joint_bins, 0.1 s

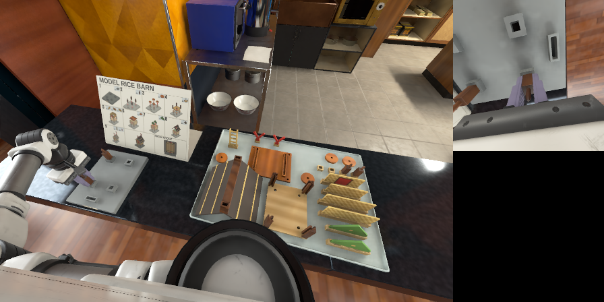R joints -101 88 99 70 89 81 126, 491 576 51, 0 1 -100, -100 8 0, 17. Torso joints 664. Base. Head 8 52. Camera 244 10 648, 61 9 -79, 14 -99 0

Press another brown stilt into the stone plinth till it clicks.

128 128 128 127 128 128 129 84 128 128 128 128 128 128
